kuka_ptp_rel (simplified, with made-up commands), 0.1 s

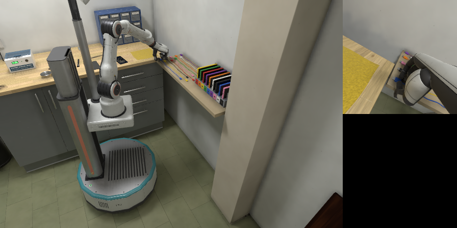R joints -56 14 105 -48 35 63, 463 514 902, 0 16 -99, 96 28 5, 0, tips 24 51 154, 26 83 156, 9 62 99, -14 57 88, -30 57 80. Torso joints 394. Base. Camera 232 -1282 1728, 14 78 -61, 98 -18 -1

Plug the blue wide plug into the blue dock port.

PTP_REL {A1 -0.04, A2 -0.17, A3 -0.12, A4 0.21, A5 0.29, A6 -0.40}
SET_middle({middle_x 0.0, middle_y 0.0, middle_z -1.3})
SET_ring({ring_x 0.0, ring_y 0.5, ring_z -1.5})
SET_little({little_x 0.2, little_y 0.5, little_z -1.4})
